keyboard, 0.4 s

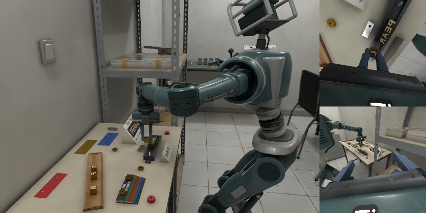R 349 248 1508, -77 7 -63, -63 -26 74, 110. L -60 453 958, -1 100 1, 100 1 2, 20. Base. Camera 534, 0 31 95, 100 1 0

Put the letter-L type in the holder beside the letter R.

L> d16 f13 w6 e8 x10
